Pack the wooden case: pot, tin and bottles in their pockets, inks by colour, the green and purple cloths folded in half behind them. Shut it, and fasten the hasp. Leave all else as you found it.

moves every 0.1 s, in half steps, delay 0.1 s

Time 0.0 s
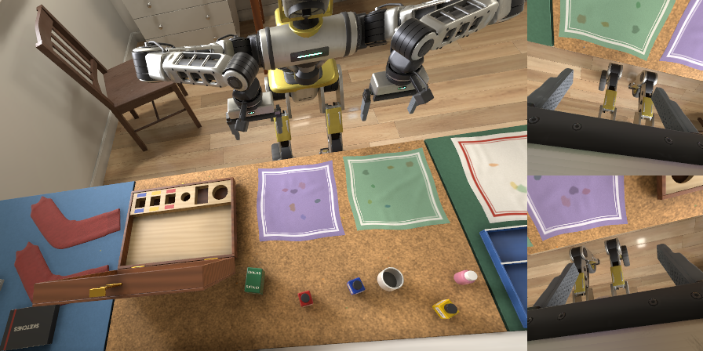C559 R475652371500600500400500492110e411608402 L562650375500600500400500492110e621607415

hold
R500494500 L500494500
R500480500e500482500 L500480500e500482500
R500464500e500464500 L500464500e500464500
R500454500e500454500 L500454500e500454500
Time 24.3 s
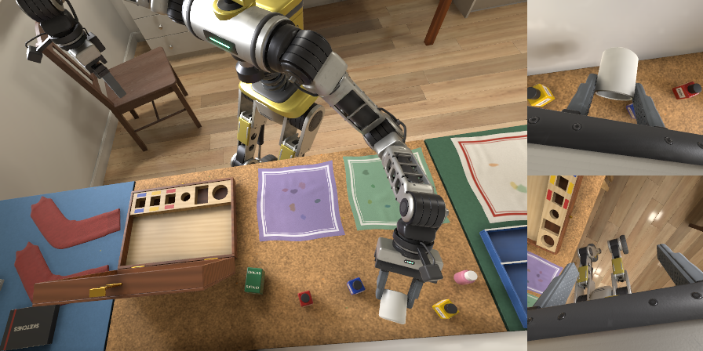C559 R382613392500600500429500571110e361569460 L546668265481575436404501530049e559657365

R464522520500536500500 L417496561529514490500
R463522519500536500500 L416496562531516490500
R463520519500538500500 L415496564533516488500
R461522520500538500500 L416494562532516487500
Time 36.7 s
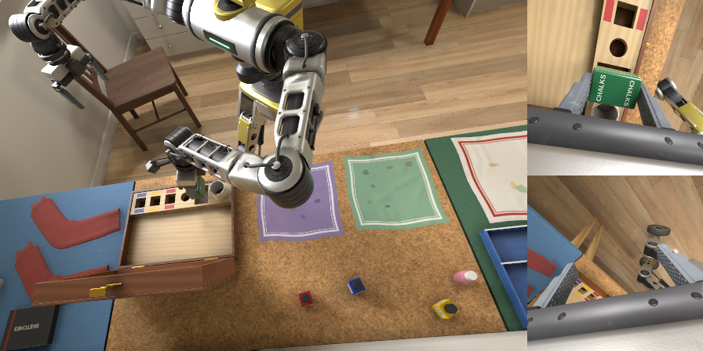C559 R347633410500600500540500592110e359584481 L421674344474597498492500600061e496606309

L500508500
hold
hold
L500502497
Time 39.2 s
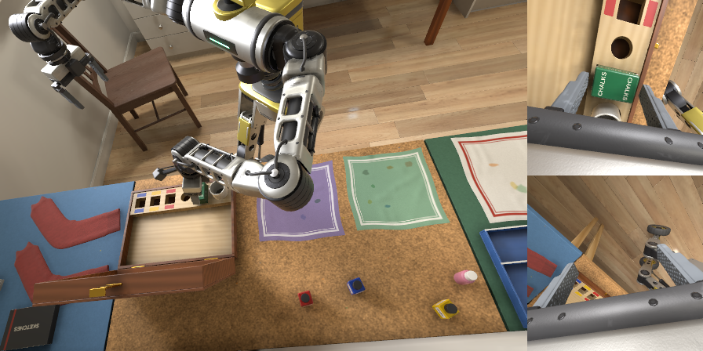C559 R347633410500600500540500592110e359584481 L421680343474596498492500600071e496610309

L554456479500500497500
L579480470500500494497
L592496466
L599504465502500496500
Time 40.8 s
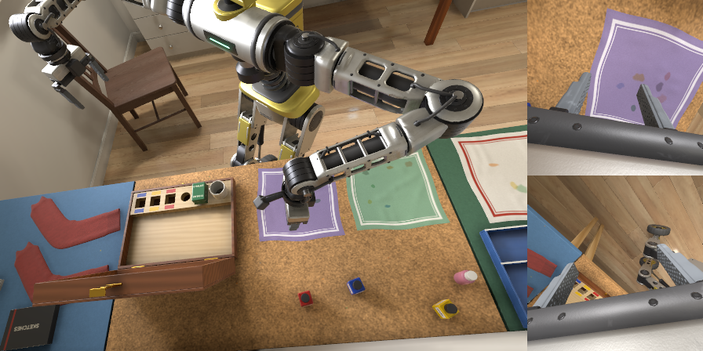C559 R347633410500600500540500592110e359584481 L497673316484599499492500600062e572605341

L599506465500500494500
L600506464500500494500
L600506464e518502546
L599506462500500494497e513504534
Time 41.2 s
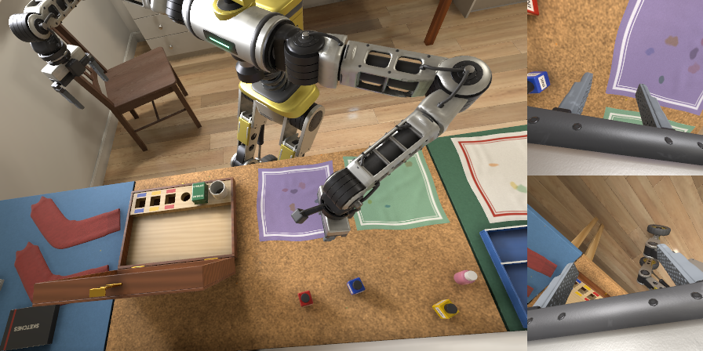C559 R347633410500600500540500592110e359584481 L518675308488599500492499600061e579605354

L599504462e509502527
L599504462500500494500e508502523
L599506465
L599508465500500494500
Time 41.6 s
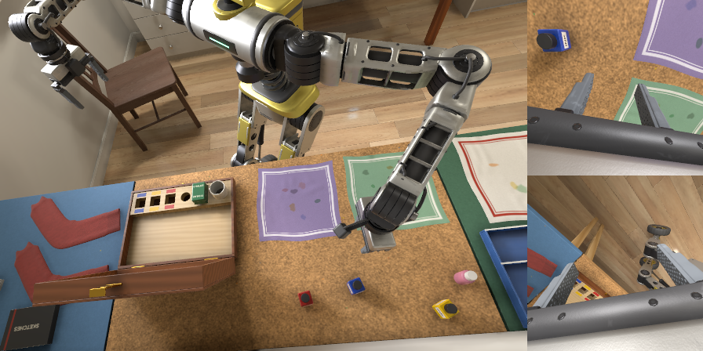C559 R347633410500600500540500592110e359584481 L540676300491600500492499600058e581606360

L599506462
L597504461500502494496
L599506462499502493500e495506486
L599506462
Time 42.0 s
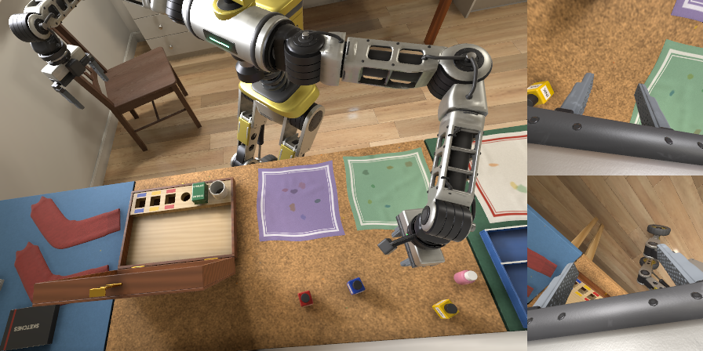C559 R347633410500600500540500592110e359584481 L562677292494600501492499600056e581605360

L599506462499500496500
L597506463500500494500
L593506465500500494500
L577504468500500494500
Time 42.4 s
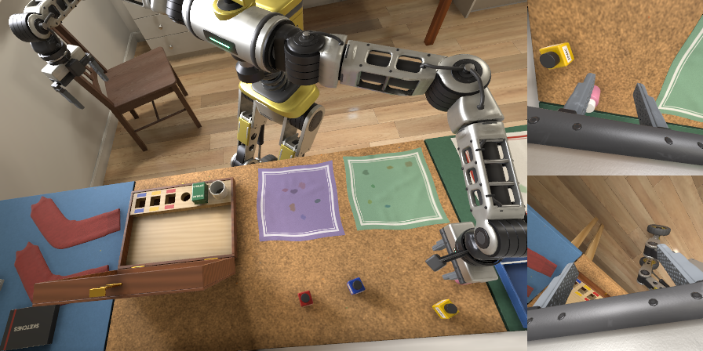C559 R347633410500600500540500592110e359584481 L584678284497600501492499600054e579606353

L557502476499500496500
L534502484
hold
L503500497
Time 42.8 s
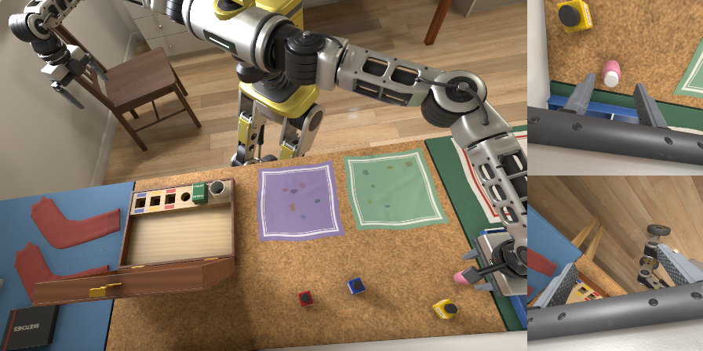C559 R347633410500600500540500592110e359584481 L597679279499600500492499600054e574607345

hold
L500500500
L500508500
L500522500
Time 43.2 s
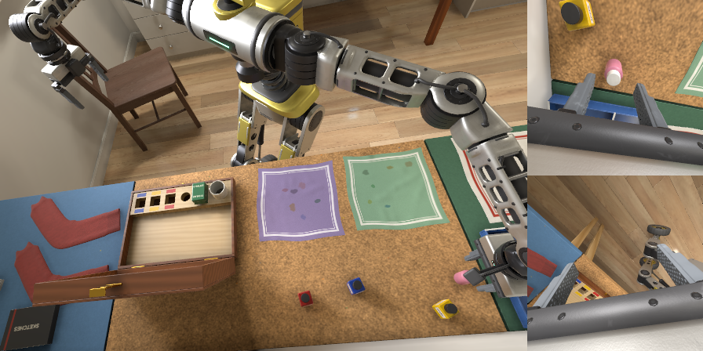C559 R347633410500600500540500592110e359584481 L597679279499600500492500600054e574607345

L499534499
L499540499
L499538499
L499532499
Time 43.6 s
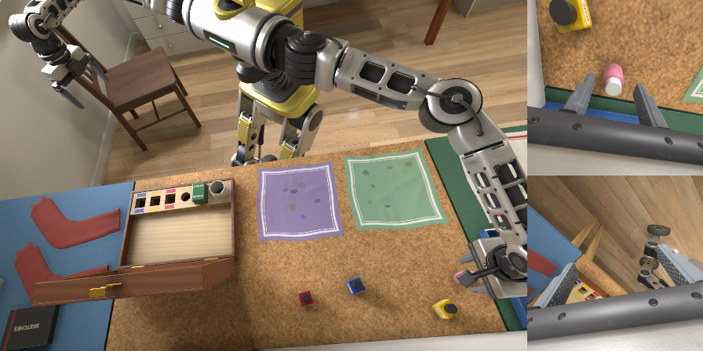C559 R347633410500600500540500592110e359584481 L597687279499600500492500600054e573608342

L500522500
hold
L500502500
hold
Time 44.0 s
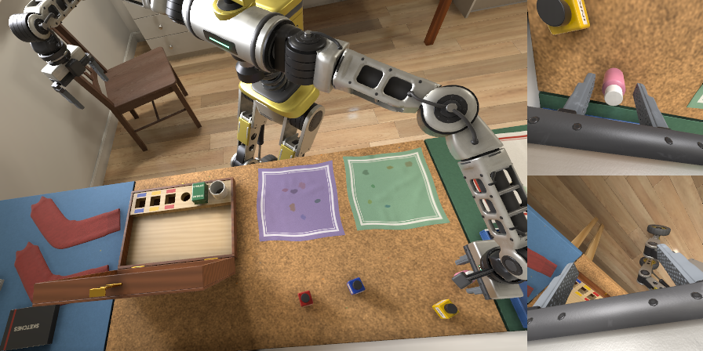C559 R347633410500600500540500592110e359584481 L597690279499600500492500600054e571608340

L500500500500500500466
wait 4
L500500500500500500492
hold
hold
L500478500
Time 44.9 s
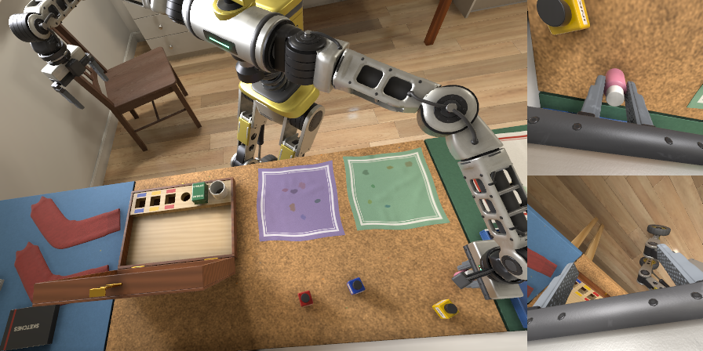C559 R347633410500600500540500592110e359584481 L597690279499600500492500600028e571608340

L499454501
L496428504
L486412505e524492535
L460420513e525494545
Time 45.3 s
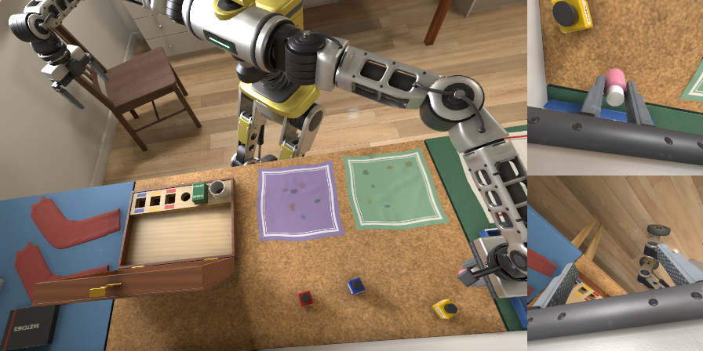C559 R347633410500600500540500592110e359584481 L596681279499600500492500600028e574607344

L431440523501498499500
L411466531
L401488535
L397498536
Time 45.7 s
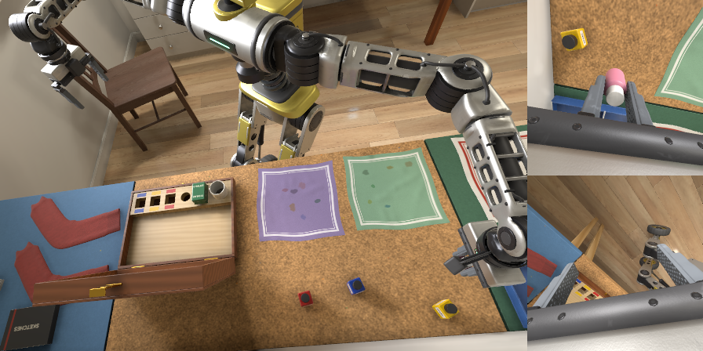C559 R347633410500600500540500592110e359584481 L584668283501600500492500600028e579605355

L397500536500498503500e506504521
L396500535e505504514
L396500535503498503500e501502504
L396500538e499504496
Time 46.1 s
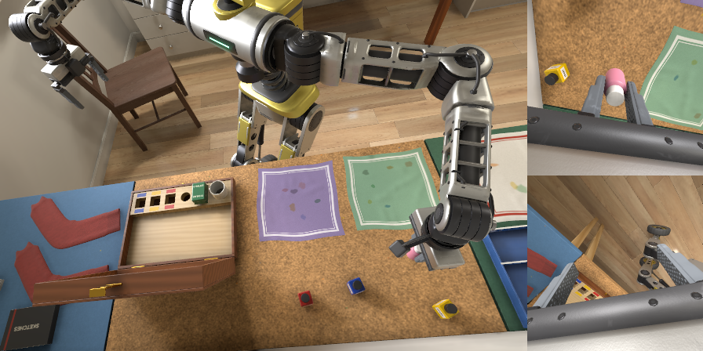C559 R347633410500600500540500592110e359584481 L562667290500600499491501600028e581605360

L396500538
L397502536501498501500
L396500535
L396498535
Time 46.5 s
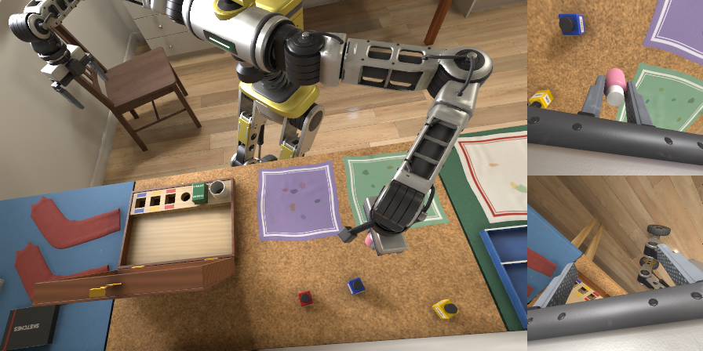C559 R347633410500600500540500592110e359584481 L540667298500600500489500599028e580604357

L397498536
L400500536501498501500e473502448
L398498535e466506441
L398498535
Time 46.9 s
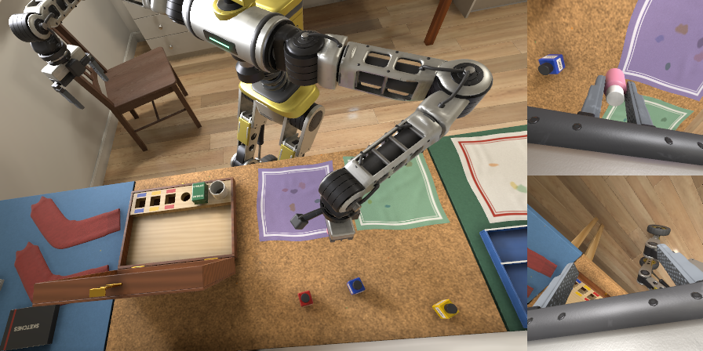C559 R347633410500600500540500592110e359584481 L517667306500600500488500599028e576604347

L400498534500498500500
L400498534
L398498535
L398498535
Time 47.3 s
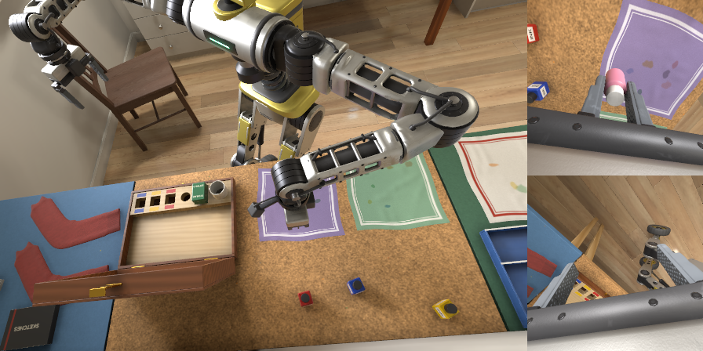C559 R347633410500600500540500592110e359584481 L495666313500600500487500599028e565604331

L398498535501498501500e412496432
L401498535e403494438
L400498534e396494447
L400498534499498501500e391496457
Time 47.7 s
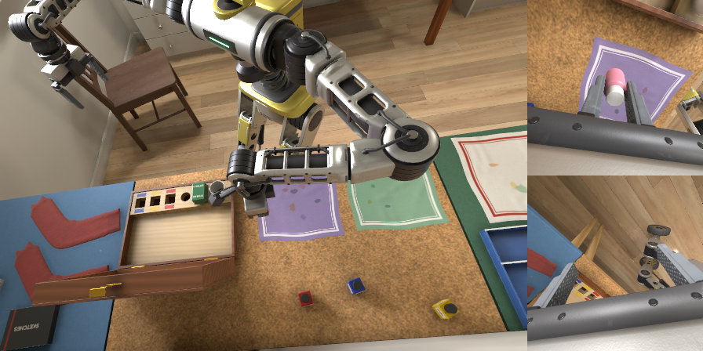C559 R347633410500600500540500592110e359584481 L473666321500600501486499599028e545603316

L398496535
L398498535
L400498536
L401498535501498501500
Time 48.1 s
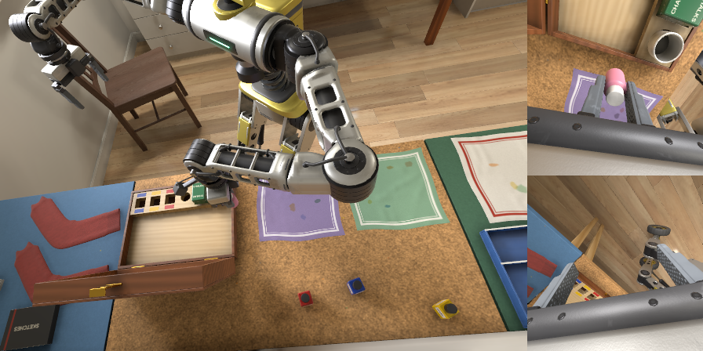C559 R347633410500600500540500592110e359584481 L451665328500600500485500599028e520603308

L400498534e391498504
L400498534500498500500e392496514
L400498534e395498522
L401504535
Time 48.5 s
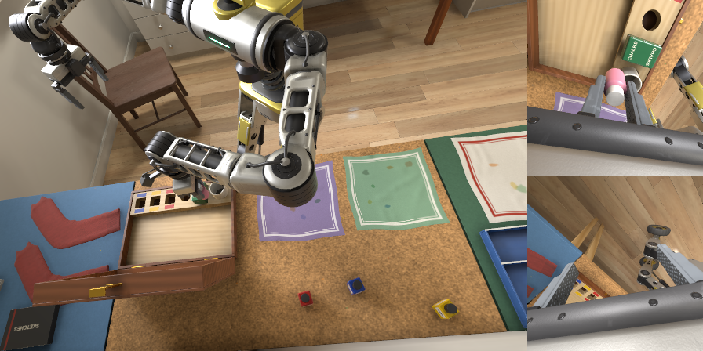C559 R347633410500600500540500592110e359584481 L429665336500600500484500599028e496603309

L408514531
L433538522500498503500
L460558513
L484560504
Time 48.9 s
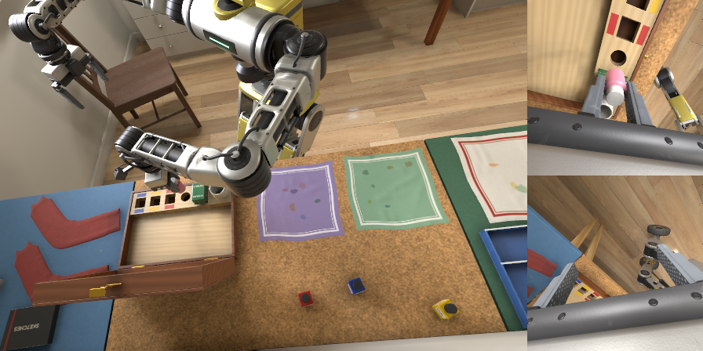C559 R347633410500600500540500592110e359584481 L410669343500600500483500599028e477606316

L496546498
L501526499
hold
L500500500
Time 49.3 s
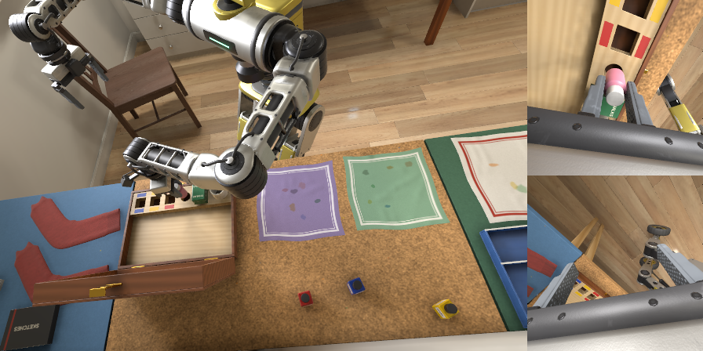C559 R347633410500600500540500592110e359584481 L408679343499600501483499599028e475612317

hold
hold
L502502496
L502508493
L500514494
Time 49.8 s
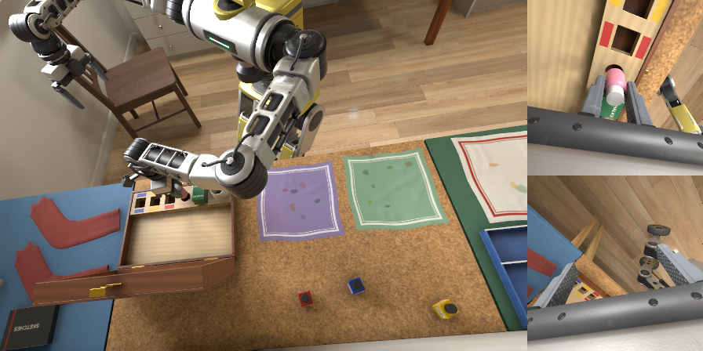C559 R347633410500600500540500592110e359584481 L408679343499600500483499599028e475612317

L499514499
L499514501
L500516500e494502503
L500518500
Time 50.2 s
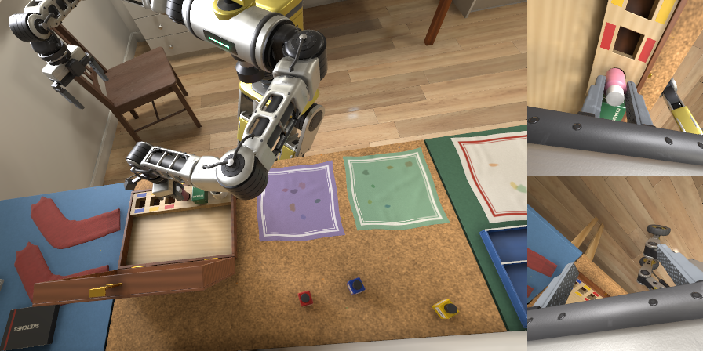C559 R347633410500600500540500592110e359584481 L408682342499600500483500599028e475613318

L500520500
L500522500
L500522500
L500514500
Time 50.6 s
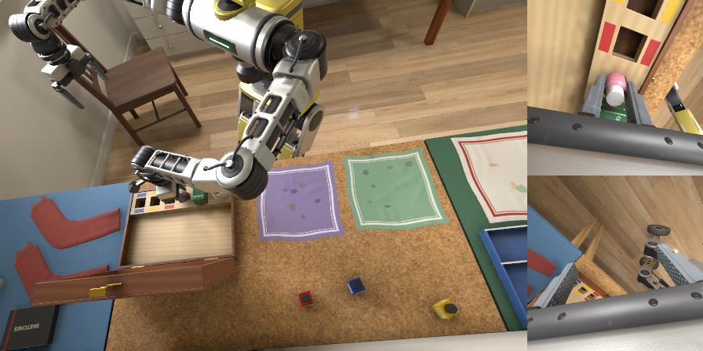C559 R347633410500600500540500592110e359584481 L408687342499600501483499599028e474615318

hold
hold
L500504500500500500511
hold
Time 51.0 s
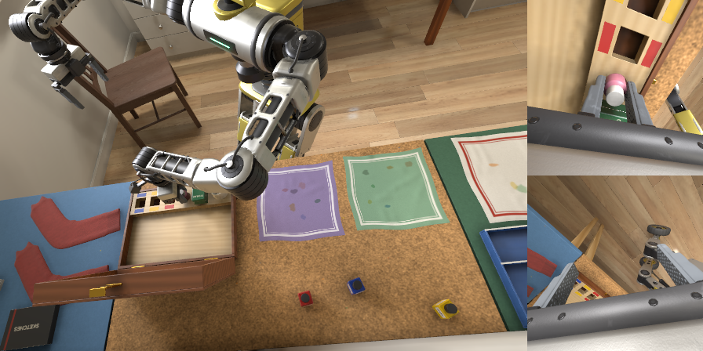C559 R347633410500600500540500592110e359584481 L408688342499600500483500599030e474616318

hold
hold
L500486500
L500466500
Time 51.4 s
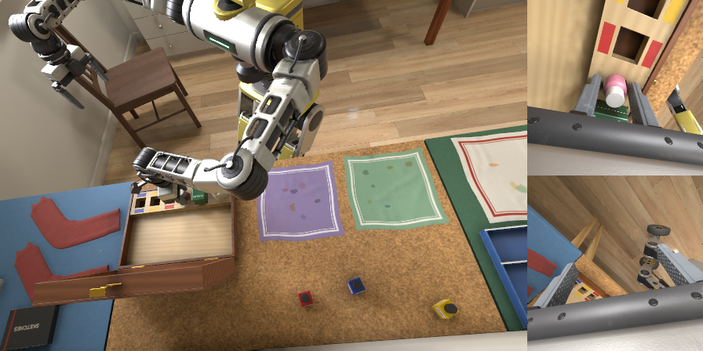C559 R347633410500600500540500592110e359584481 L408688342499600500483500599039e474616318

L501444499
L504430496
L520436481
L546458462e552470473
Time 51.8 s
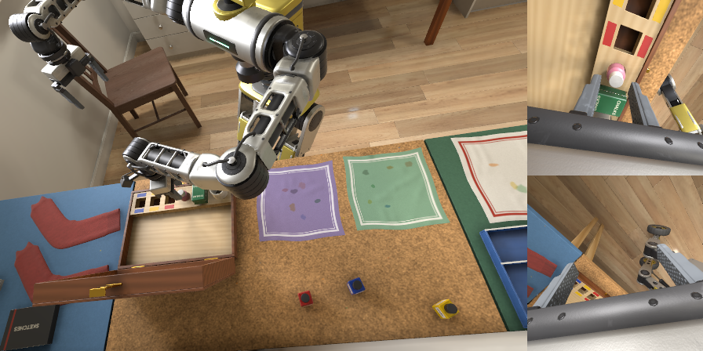C559 R347633410500600500540500592110e359584481 L409675342499600500483500599039e475611317

L567480446500498500503e570480470
L577496436e584490470
L583506433501498499504e587498476
L583508433e593500482
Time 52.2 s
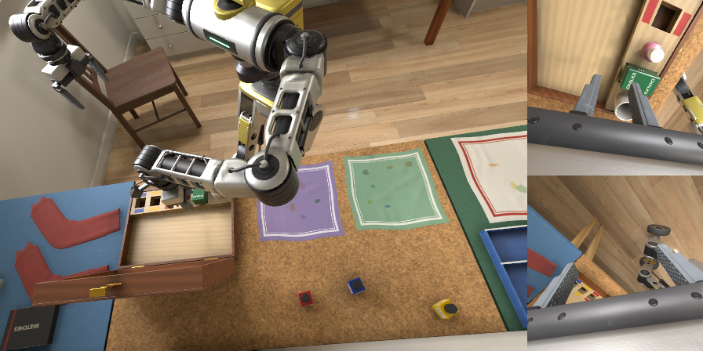C559 R347633410500600500540500592110e359584481 L424672329499600500482500598039e490606311

L581506432500498500506e591498489
L581508432
L581508432499498499500
L581506432
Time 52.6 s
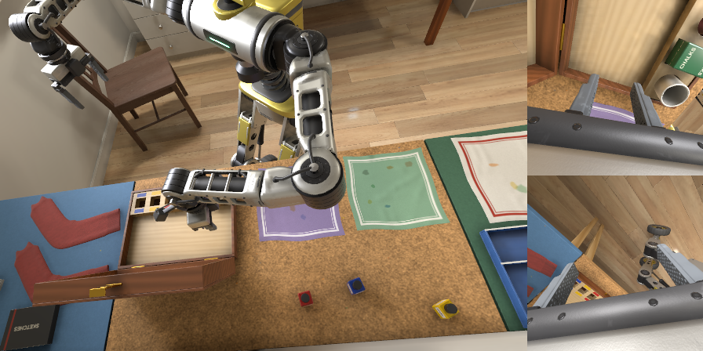C559 R347633410500600500540500592110e359584481 L441673315499600501481499598045e511606308

L583506433
L583506433501498499500
L581508432500496500504
L581508432e560492517
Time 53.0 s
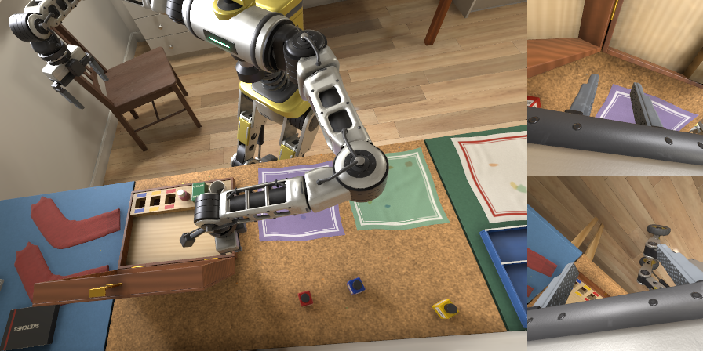C559 R347633410500600500540500592110e359584481 L460675300499600501479499598045e528606310

L581506432499498499500
L580504433
L583506433500498500503
L583508433500498500500
